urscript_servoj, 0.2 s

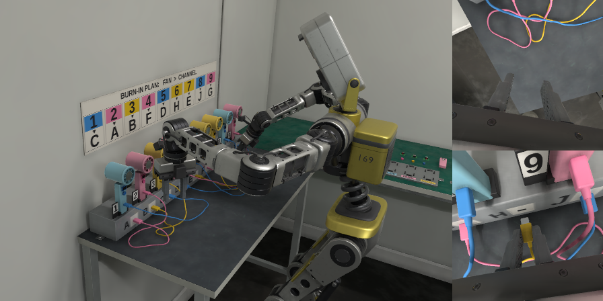R joints 89 52 -112 101 53 -50 66, 542 -250 47, 53 1 -85, 3 -100 0, 16. L joints 101 81 -94 98 92 -96 -15, 396 450 182, 1 0 -100, -53 -85 -1, 42. Torso joints 394. Base. Camera -254 1376 808, 43 -82 -39, -87 -49 6
servoj([1.5544, 0.9065, -1.9625, 1.7668, 0.9286, -0.8685, 1.1500]) # right
rq_move(218) # right
servoj([1.7546, 1.4191, -1.6362, 1.7112, 1.6114, -1.6723, -0.2675]) # left
rq_move(157) # left
set_torso([0.394])
set_base([0.000, 0.000, 0.0000])

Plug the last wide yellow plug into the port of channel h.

servoj([1.5491, 0.8927, -1.9573, 1.7429, 0.9319, -0.8533, 1.1370]) # right
rq_move(255) # right
